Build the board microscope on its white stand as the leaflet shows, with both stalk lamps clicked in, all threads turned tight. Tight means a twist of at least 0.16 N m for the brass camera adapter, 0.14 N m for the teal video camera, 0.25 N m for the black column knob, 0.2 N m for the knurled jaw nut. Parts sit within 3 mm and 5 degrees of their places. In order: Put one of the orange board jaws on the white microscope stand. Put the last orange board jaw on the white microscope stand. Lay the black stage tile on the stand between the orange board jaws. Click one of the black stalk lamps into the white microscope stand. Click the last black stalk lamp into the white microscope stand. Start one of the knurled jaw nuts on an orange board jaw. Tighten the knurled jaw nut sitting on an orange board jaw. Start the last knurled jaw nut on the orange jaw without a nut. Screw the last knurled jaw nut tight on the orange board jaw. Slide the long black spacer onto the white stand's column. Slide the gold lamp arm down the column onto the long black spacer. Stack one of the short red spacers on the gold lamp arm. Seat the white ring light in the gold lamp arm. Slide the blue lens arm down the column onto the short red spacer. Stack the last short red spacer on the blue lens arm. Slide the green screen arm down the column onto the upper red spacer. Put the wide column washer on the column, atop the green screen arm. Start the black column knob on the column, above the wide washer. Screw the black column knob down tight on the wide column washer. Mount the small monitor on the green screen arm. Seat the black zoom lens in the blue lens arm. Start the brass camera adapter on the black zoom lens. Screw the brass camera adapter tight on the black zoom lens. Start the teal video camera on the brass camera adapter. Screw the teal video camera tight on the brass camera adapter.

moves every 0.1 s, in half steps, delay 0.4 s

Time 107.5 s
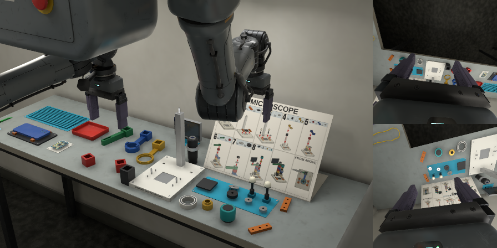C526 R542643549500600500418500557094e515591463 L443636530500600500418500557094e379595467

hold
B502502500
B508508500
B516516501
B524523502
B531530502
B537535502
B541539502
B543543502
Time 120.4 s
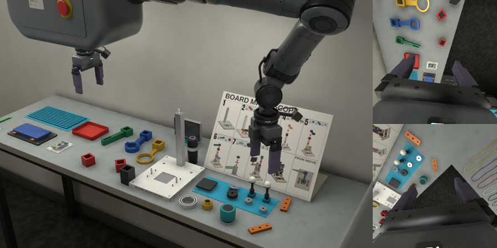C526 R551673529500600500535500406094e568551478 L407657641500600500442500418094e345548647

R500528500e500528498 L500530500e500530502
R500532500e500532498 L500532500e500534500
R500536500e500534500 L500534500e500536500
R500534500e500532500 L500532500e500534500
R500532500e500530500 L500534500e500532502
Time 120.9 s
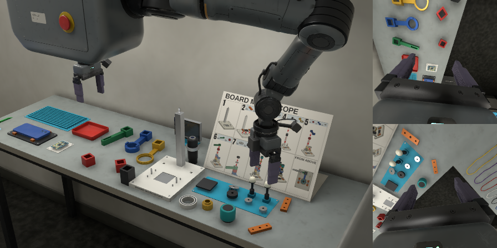C526 R551680529500600500535500406094e568558478 L407664641500600500442500418094e345554647

R500530500e500530498 L500532500e500532502
R500534500e500534498 L500534500e500536500
R500536500e500536498 L500534500e500536500
R500538500e500536500 L498536500e500536500
R500534500e500534498 L500534500e500536500
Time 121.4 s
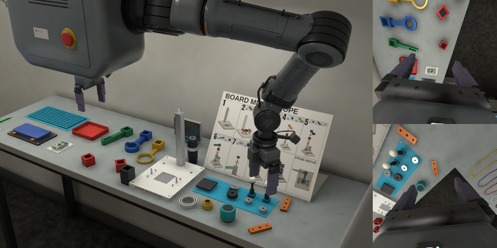C526 R551689529500600500535500406094e568567478 L407673641500600500442500418094e345564647

R500536500e500536498 L500536500e500538500
R500538500e500538500 L500538500e500538500
R500538500e500536500 L500538500e500538500
R500534500e500532500 L500534500e502534500
R500530500e500528498 L500530500e500530502
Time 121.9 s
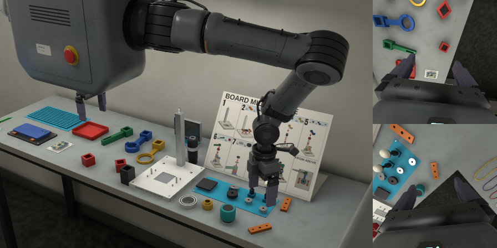C526 R551699529500600500535500406094e568577478 L407683641500600500442500418094e345574647

R500530500e500530498 L500530500e500532500
R500526500e499530496 L500528500e498532500
R500520500e499526492 L500520500e498528498
R500512500e499516494 L500510500e498516498
R500504500
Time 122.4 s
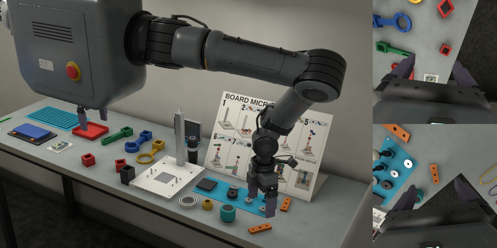C526 R551710529500600500535500406094e568589478 L407694641500600500442500418094e345585647

L500502500
hold
hold
hold
R500526500500500502460
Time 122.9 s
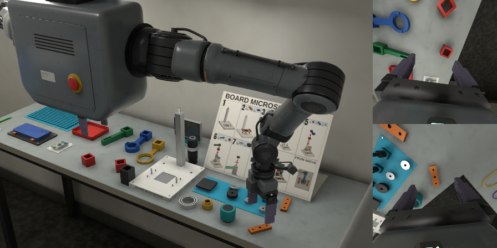C526 R551714529500600500535500406094e568592477 L407697641500600500442500418094e344589647

R498550500500500502460
R498552500502500500460
R500540498
R500522498500500500461
R500508500
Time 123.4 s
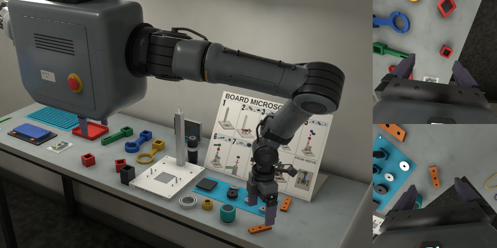C526 R551717529500600500535500406094e568593478 L407698641500600500442500418094e344589647

hold
hold
hold
hold
R502512500
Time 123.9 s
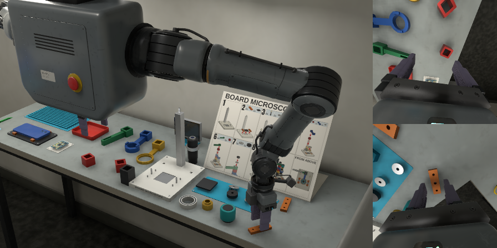C526 R551725529500600500535500406044e569597483 L407698641500600500442500418094e344589647

R502524498
R500526498
R500520500
R500510500
hold
hold
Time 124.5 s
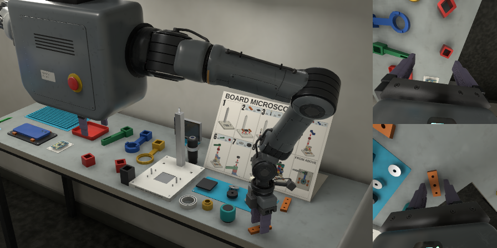C526 R551729528500600500535500406044e569600485 L407698641500600500442500418094e344589647

R500500500500500500467
hold
hold
hold
hold
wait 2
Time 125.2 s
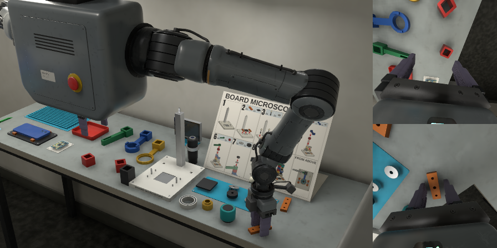C526 R551730528500600500535500406044e569600486 L407698641500600500442500418094e344589647

hold
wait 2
R500486502
R497470505
R479456511500496500500
R459448524500490500500
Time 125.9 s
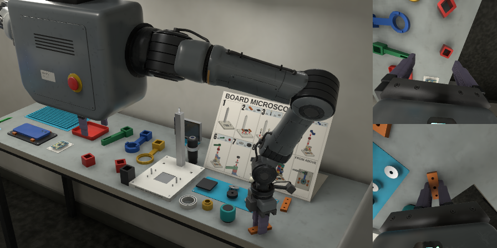C526 R551730528500600500535500406021e569600486 L407698641500600500442500418094e344589647

R435446543500486500500
R415452558500482500500
R405470570498480500500e512524597
R401486574498480500500e505534624
R402496576500480500500e492538632
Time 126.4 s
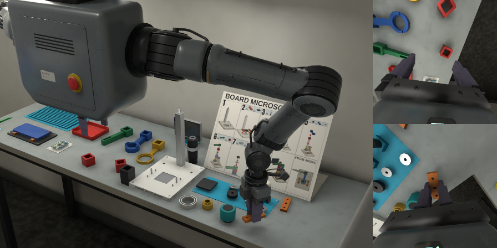C526 R542718534500600501541501409021e569597485 L407698641500600500442500418094e344589647

R399502575500480502500e479540634
R399504575500482502500e463540637
R402504578500482500500
R402504578500480500500
R402504578500482500500
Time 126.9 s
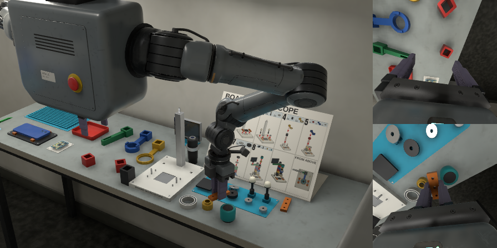C526 R518714552500600500556500417021e570604510 L407697641500600500442500418094e344589647

R402504576500482500500
R399504575500482500500e413518601
R397504573500480500500e406514592
R401504574502482500500e404512578
R420502574502484500500
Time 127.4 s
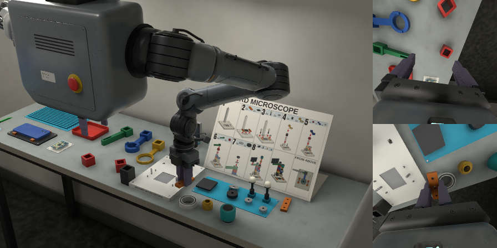C526 R488715576500600500571500430021e551616551 L407698641500600500442500418094e344589647

R442500575500486500500
R467502569500492502500
R486508557500496502500
R498514531
R501516510502498500500
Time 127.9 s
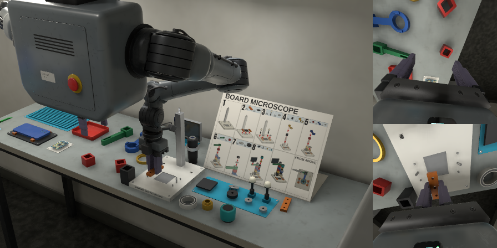C526 R464716597500600500582500442021e526618572 L407698641500600500442500418094e344589647

R500510502
hold
hold
hold
hold
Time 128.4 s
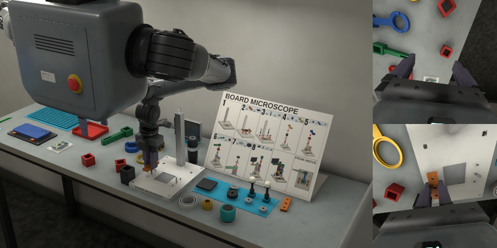C526 R462719605499600500583501445021e522619574 L407698641500600500442500418094e344589647

R502502500498500500500
R502502500498500498500
R500506500
R500510500
R500510500
R500510500
R500510500
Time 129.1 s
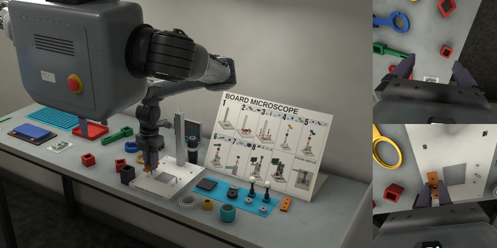C526 R462719606500600499583500445021e521619574 L407698641500600500442500418094e344589647

R500510500
R500510500
R500510500
R500510500
R500510500
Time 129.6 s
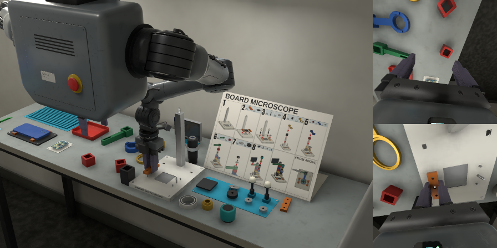C526 R462722606500600499583500445021e520620574 L407698641500600500442500418094e344589647

R500510500
R500510500
hold
hold
R500502500500500500510
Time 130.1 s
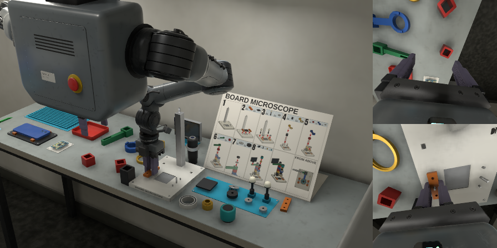C526 R462725606500600499583500445021e519622574 L407698641500600500442500418094e344589647

hold
hold
hold
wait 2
R498498500
R498484500
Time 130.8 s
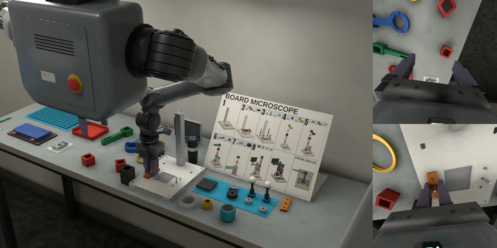C526 R463726606500600499583500445031e519622573 L407698641500600500442500418094e344589647

R499468496
R501460480500498500500
R503460461500494500500
R519468449500492500500
R541478444500494500503
R573490443500496500500
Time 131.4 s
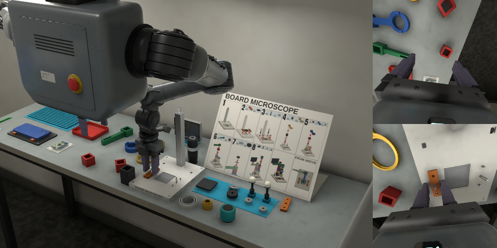C526 R462721605500600500583500445031e521620574 L407698641500600500442500418094e344589647

R597498446498496500500e587476447
R610504450
R613508456500498500500
R613508454
R612508450500498500500
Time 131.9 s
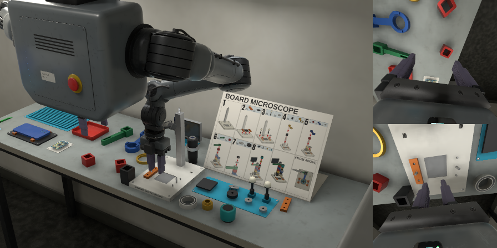C526 R471715592500600500586500449031e534617567 L407698641500600500442500418094e344589647

R612506448500496500500
R612504450500496500500e558464407
R612506452500496500500e548462408
R613508454500496500500
R612508452500496500500
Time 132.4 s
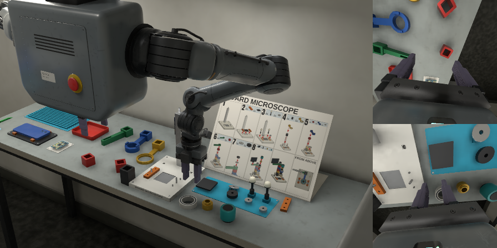C526 R506717576500600500587500451034e561608540 L407698641500600500442500418094e344589647

R614508452500496500500
R612508452500494500500
R610510452500494500500
R603510459500496500500
R593510469
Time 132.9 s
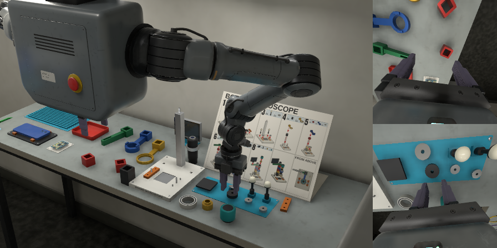C526 R537719562500600500589500455034e571600514 L407698641500600500442500418094e344589647

R578508491500498500500
R562508509
R549508530
R538512537
R523512531
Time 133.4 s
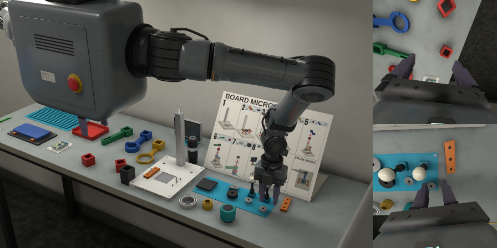C526 R563721552499600500591500458034e572597502 L407698641500600500442500418094e344589647

R510512517
R503508506
R500502502
hold
hold
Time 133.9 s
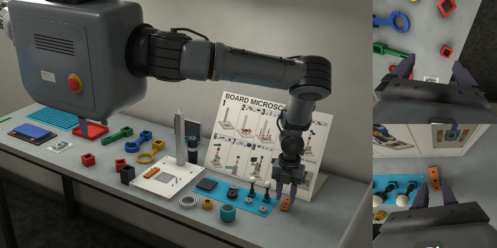C526 R576724558499600500591501459034e571599508 L407698641500600500442500418094e344589647

R502512500
R502524500
R500524500
R500518500
R502510500
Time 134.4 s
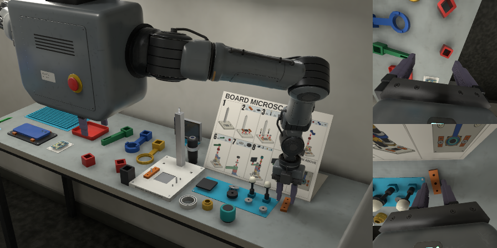C526 R577725559499600500591500459034e571600510 L407698641500600500442500418094e344589647

hold
hold
R500500498500500500477
hold
hold
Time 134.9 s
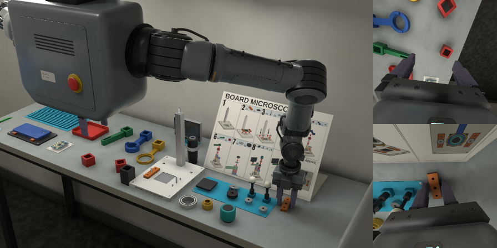C526 R577730559499600500591501459034e570603512 L407698641500600500442500418094e344589647

hold
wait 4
R500488500
R495474497
R482468484500502500500
R465470469500504500500
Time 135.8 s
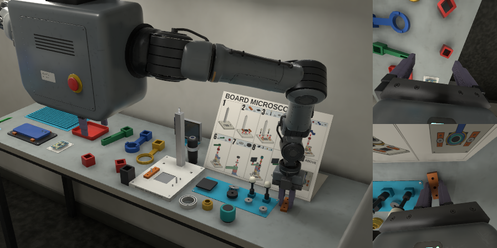C526 R577730559499600500591501459021e570603512 L407698641500600500442500418094e344589647

R448478461
R436484465500504500500
R429486482500504500500
R421488499500504500500
R410490523500504500500
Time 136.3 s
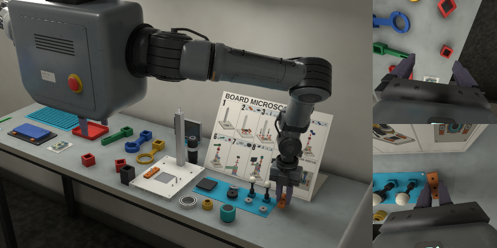C526 R571723554500600500590500457021e572598502 L407698641500600500442500418094e344589647

R401492540500504502500
R398494553498506500500e494520576
R399494557498506500500e488524589
R399494559500504500500e481526592
R401494556500504500500e474528590
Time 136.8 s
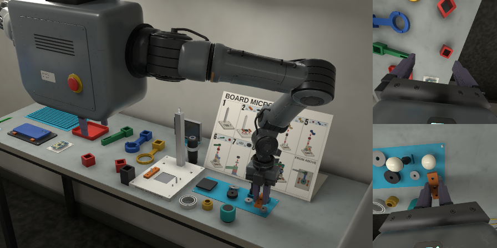C526 R549720554500600500589500454021e571600505 L407698641500600500442500418094e344589647

R399494557500506502500e466528592
R399496557500506502500
R401496558500504500500
R403496556500504500500
R411494553500504500500
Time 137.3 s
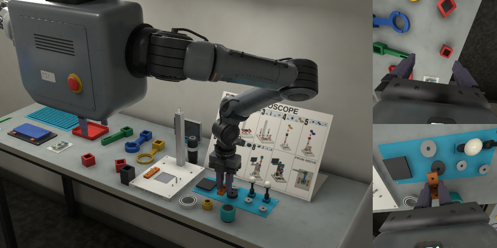C526 R524718568500600500587500450021e567606525 L407698641500600500442500418094e344589647

R420492546500504500500
R436498535500504500500
R455506527
R476512514
R492514503
